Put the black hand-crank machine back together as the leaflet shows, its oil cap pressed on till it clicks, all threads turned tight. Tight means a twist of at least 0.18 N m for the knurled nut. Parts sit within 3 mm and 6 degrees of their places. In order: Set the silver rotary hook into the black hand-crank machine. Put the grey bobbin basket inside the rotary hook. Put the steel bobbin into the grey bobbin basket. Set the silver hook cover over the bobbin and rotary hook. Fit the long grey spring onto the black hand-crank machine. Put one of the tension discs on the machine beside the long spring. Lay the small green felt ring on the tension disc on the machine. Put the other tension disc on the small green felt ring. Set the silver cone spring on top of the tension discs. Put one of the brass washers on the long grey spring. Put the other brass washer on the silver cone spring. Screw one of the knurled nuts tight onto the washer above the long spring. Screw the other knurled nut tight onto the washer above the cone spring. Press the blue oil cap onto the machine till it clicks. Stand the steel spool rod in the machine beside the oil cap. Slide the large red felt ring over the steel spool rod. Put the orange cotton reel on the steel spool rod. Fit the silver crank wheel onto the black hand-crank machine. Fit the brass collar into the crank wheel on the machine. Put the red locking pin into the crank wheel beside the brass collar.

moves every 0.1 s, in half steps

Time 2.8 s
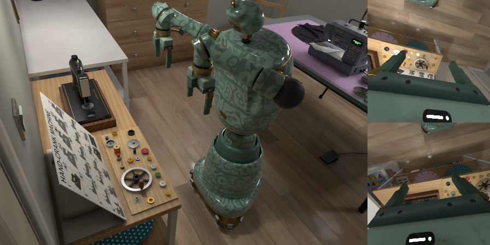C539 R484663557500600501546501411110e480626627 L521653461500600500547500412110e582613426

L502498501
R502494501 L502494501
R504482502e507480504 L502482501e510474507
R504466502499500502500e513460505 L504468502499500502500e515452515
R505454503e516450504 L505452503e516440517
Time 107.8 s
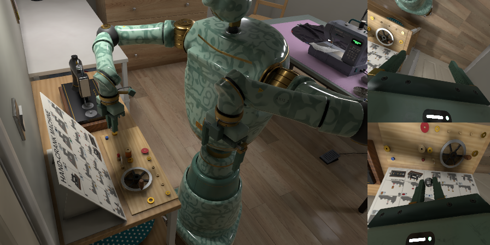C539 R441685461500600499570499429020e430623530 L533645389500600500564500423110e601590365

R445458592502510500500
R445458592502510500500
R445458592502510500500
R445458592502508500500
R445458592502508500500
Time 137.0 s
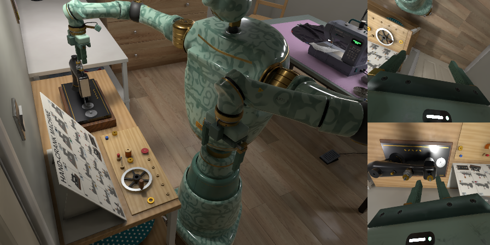C539 R398660539499600500569501428035e452615586 L533645389500600500564500423110e600590365

R562504409500464500500
R564510412500464498500
R562518413500464498500
R562528415500464500500e475500475
R561538419498464500500e475500473
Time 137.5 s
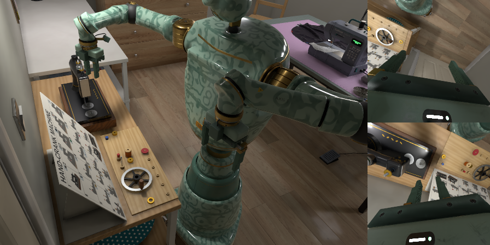C539 R414665516499600501589501454035e448616581 L533645389500600500564500423110e600590365

R561544423498464498500e472504464
R558552427500464498500
R556558429500464500500
R555562433498464500500
R557562433498464500503
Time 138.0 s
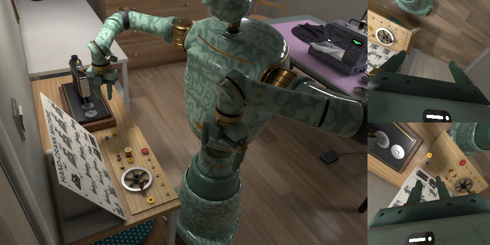C539 R429680497500600500599500486035e440619570 L533645389500600500564500423110e600590365

R557562433498464500500
R555564433500464500500
R555562433500464500500
R555562435498466500500
R555562435498466500500
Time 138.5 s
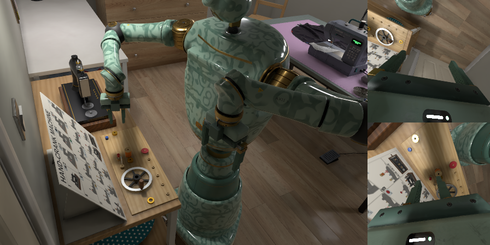C539 R444697480500600500598500519038e433628552 L533645389500600500564500423110e600590365

R553562434500466500500
R551568436500470500500
R548574442498478500500
R534584458e513552447
R520590474e517550464
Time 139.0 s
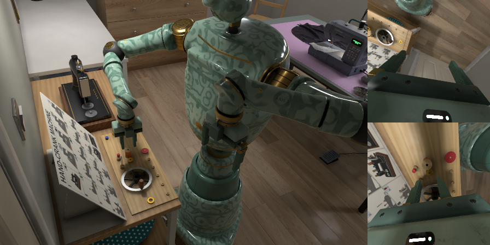C539 R456717465501600500592499538038e434642532 L533645389500600500564500423110e600590365

R510582489500500502500
R502566498
R498544502
R498526502
R498512502
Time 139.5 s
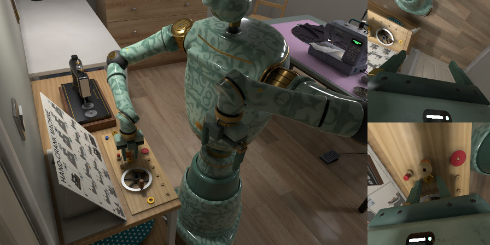C539 R457731464500600500592500539038e437650529 L533645389500600500564500423110e600590365

R500506502
hold
hold
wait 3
R500506500
R500514500
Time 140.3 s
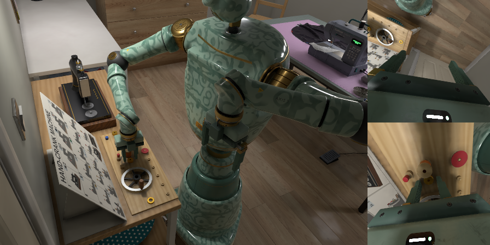C539 R456732465500600500592500538038e438651529 L533645389500600500564500423110e600590365

R500516500
R500514500
R502510500
R502506502
hold
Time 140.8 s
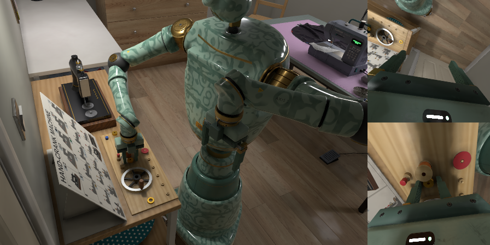C539 R457735465500600500592500539038e438652529 L533645389500600500564500423110e600590365

hold
R500498500500500500478
hold
hold
hold
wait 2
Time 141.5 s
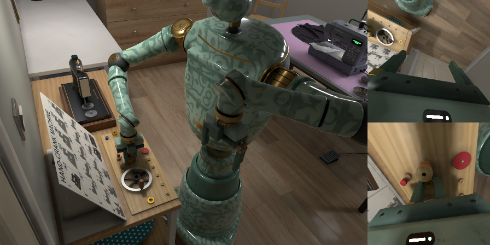C539 R456735465500600500592500539025e438652529 L533645389500600500564500423110e600590365

R500486500
R500468500500502500500
R502442500500512500500
R502418502500524500500
R499400504500530498500
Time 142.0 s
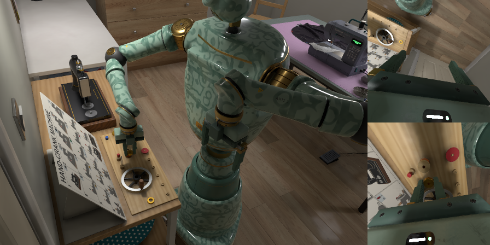C539 R457721465499600500596501527025e436647530 L533645389500600500564500423110e600590365

R495394509500534498500
R481398524500536498500
R466406542500536498500
R452420556502536498500
R443432567502538500500
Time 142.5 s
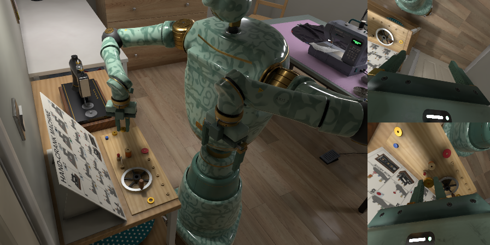C539 R448697474500600500600500495025e432631542 L533645389500600500564500423110e600590365

R440436571500538500500
R440438573500536500500
R440436573502536498500
R438438572502538498500
R438438572500538500500
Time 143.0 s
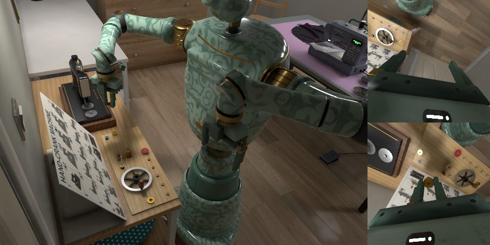C539 R432680493500600500592500461025e436620563 L533645389500600500564500423110e601590365

R438436572500536500500
R440436573502536500500
R440438573502536500500
R440440571500538500500
R438444574500538500500
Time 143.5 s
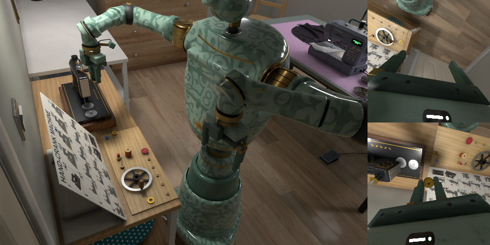C539 R416664512500600499574499433025e444615577 L533645389500600500564500423110e601590365

R437452578500536500500
R435464582502536500500
R432478586502536500500
R434492584500534500500
R444508573500526502500
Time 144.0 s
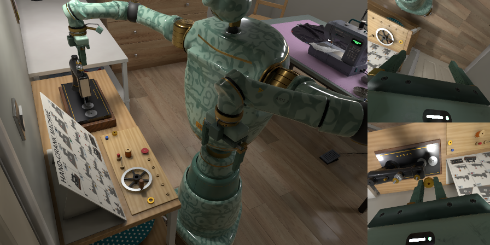C539 R399657533501600499549499413025e449614583 L533645389500600500564500423110e601590365

R458520555502516502500
R478524531
R490522513
R497516504
R500508500
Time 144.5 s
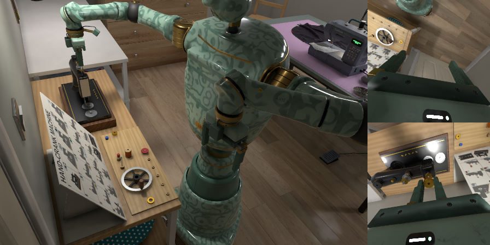C539 R394663539500600500545500411025e450615584 L533645389500600500564500423110e601590365

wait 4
R502500500
hold
hold
hold
R500500500
R500504500
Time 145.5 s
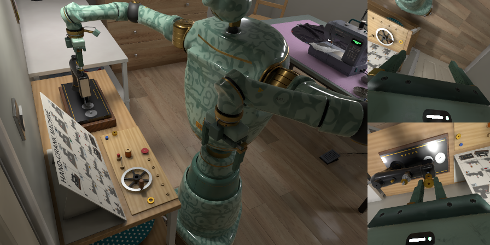C539 R394663539500600500545500411025e450615584 L533645389500600500564500423110e600590365

R502508500
R502510500
R502508500
R502508500
R502508500
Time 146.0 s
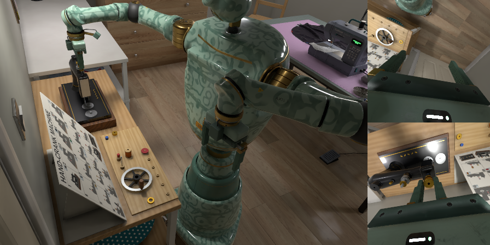C539 R395666539500600500545500411025e451616585 L533645389500600500564500423110e600590365

R500508500
R500508500
R500508500
hold
hold
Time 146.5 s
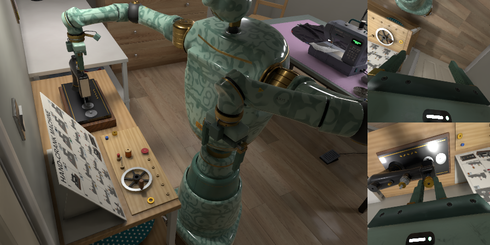C539 R394668539500600500545500411025e451616585 L533645389500600500564500423110e600590365

R502502500500526500500
R502502500498552500500
R502502500498572498500
R502502500498586498500
R502500500498592498500
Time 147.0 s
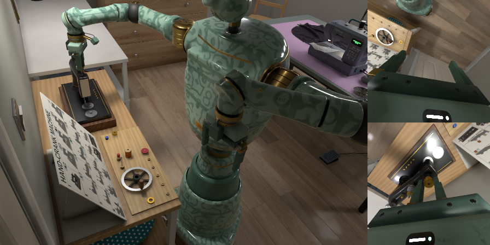C539 R395668539499600501489500401025e451616585 L533645389500600500564500423110e600590365

R500500500498592498500
R500500500498592498500
R500500500498592500500
R500500500498592500500
R500500500498590500500
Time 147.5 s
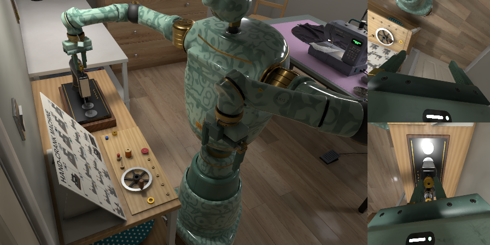C539 R394668539500600501419501442025e450616584 L533645389500600500564500423110e600590365

R500500500498578500500
R500500500498564500500
R500500500498538500500
hold
hold
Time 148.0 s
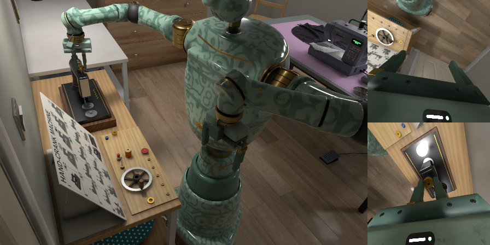C539 R394668539500600500403500477025e450616584 L533645389500600500564500423110e600590365

R502500500500468500510
R500500500500436502508
R500500500500412502500
R502498502502398502500
R502498502502390502500
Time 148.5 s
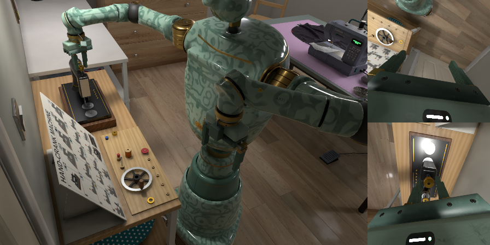C539 R395668539500600500441500419033e451616585 L533645389500600500564500423110e600590365

R500500500502388502500
R500500500502388502500
R500500500502388500500
R500498500502388500500
R500498498502388502500
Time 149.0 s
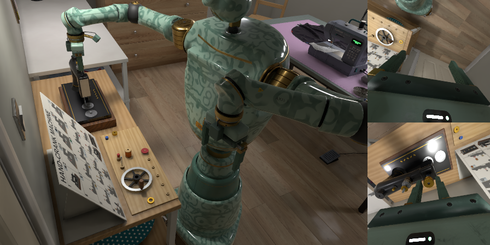C539 R394668539500600500539500408033e451616584 L533645389500600500564500423110e600590365

R502500500500388502500
R502500502500388502500
R500500500502388502500
R500498500502388502500
R500498500502388502500
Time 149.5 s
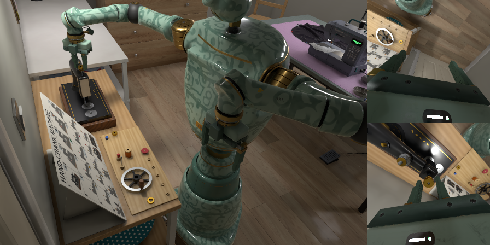C539 R394668539500600500599500486033e451616585 L533645389500600500564500423110e600590365

R502500500502388502500
R502500500502390502500
R500500500502388502500
R500498500502388502500
R500498500502388502500
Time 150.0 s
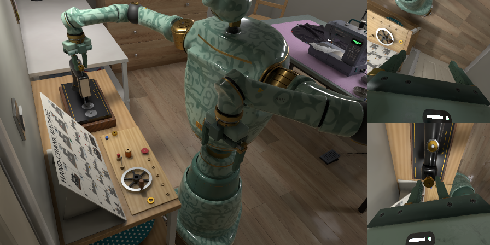C539 R394668539500600500570500571033e451617584 L533645389500600500564500423110e600590365

R502500500500388502500
R502500502500390502500
R500498502502390502500
R500498500502388502500
R500500500502388502500
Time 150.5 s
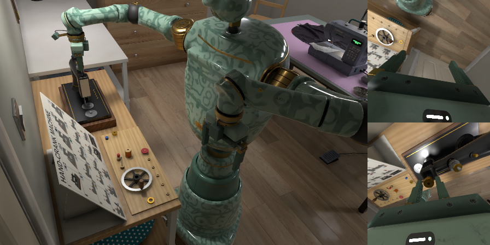C539 R394668539500600500465500594033e451617584 L533645389500600500564500423110e600590365

R502500500502390502500
R502500500502404502500
R500500500500428500480
R500498500500486500500
R500498500500544500500
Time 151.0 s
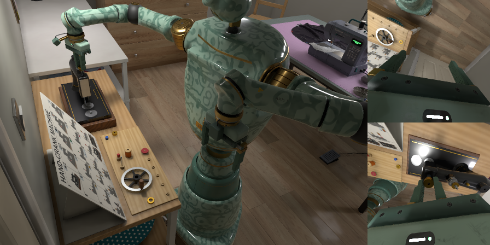C539 R394668539500600500423500564024e450617584 L533645390500600500564500423110e600590365

R502498500498584500500
R502498500498604498500
R502498500498610498500
R502498500498612498500
R502498500498612498500
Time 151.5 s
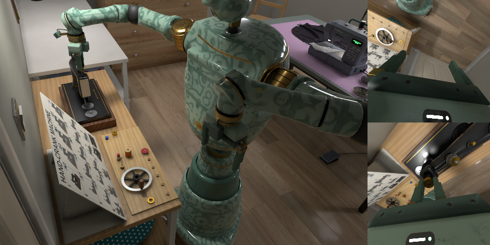C539 R394668539500600501508499600023e451617584 L533645389500600500564500423110e600590365

R502498500496612497500
R502498500496612497500
R502498500498612498500
R502498500498612498500
R502498500498612498500
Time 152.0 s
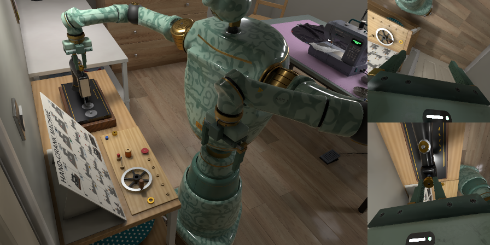C539 R394668539500600500585500553023e451617584 L533645389500600500564500423110e600590365

R502498500498610498500
R502498500498612498500
R500498500498612498500
R500498500498610498500
R500498500498612498500
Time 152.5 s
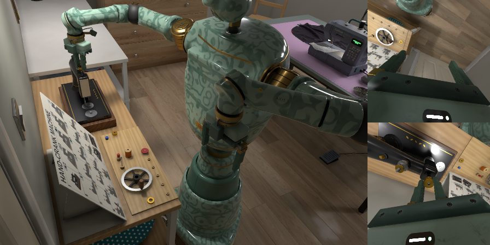C539 R394668539500600501584501446023e451617584 L533645389500600500564500423110e600590365

R500498500498612498500
R500498500496612497500e500496502
R500498500496610499500
R500498500498610498500
R500500500498612498500
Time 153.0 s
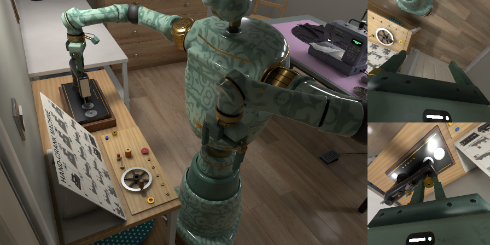C539 R394668539500600501497501400023e450617584 L533645389500600500564500423110e600590365

R500500500498612500500
R500500500498612500500
R500500500496612499500
R500498500496610499500
R500498500496596499500
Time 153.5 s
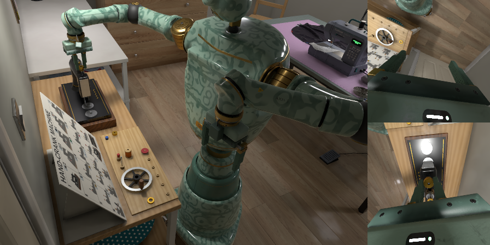C539 R394668539500600501419500442023e450617584 L533645389500600500564500423110e600590365

R500500500498576500500
R500498500498544500500
R500498500498516500500
hold
R500498500500500500500
hold
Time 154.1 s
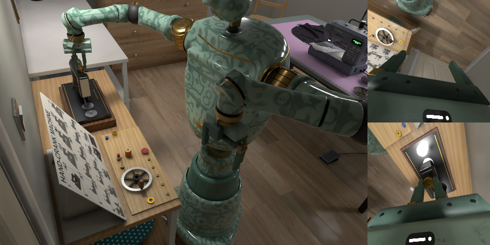C539 R394668539500600500403500475023e451617584 L533645389500600500564500423110e600590365

hold
R502498500500470500510
R502498500500438502500
R500500500502412502500
R500500500502396502500
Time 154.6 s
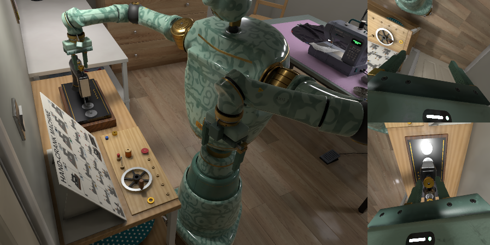C539 R394668539500600500427500432033e451617585 L533645390500600500564500423110e600590365

R500500500502388500500
R502500502502388502500
R502500500500390502500
R502498500500388502500
R500498500502388502500
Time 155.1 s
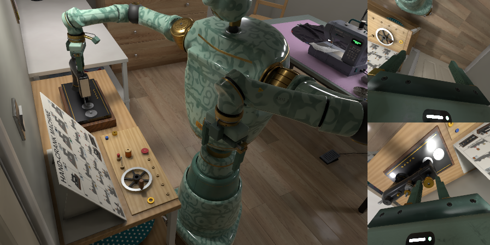C539 R395668539500600499520499402033e451617585 L533645390500600500564500423110e600590365

R500500500502388502500
R500500500502388502500
R500498500502390502500
R502498500502388502500
R502500500502388502500
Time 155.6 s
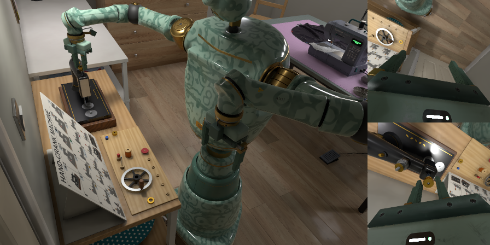C539 R395668539500600500595500467033e451617585 L533645389500600500564500423110e600590365

R500500502502388502500
R500500502502388502500
R500500500502388502500
R502498500502388502500
R502498500502388502500
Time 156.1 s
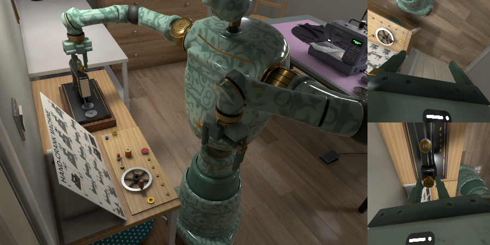C539 R395668539500600500576500564033e451617584 L533645389500600500564500423110e600590365

R500500500502388502500
R500500500500388502500
R500500500500390502500
R502498500502388502500
R502498500502388502500
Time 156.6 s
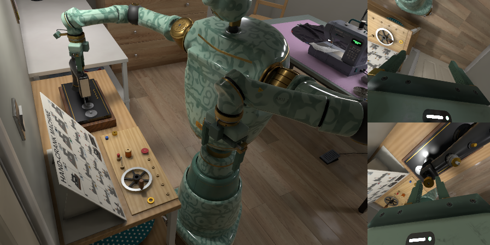C539 R394668539500600500484500599033e450618584 L533645389500600500564500423110e600590365

R500500500502388502500
R500500500500392502500
R500498500500404502500
R502498502500428502480
R502500500500486500500
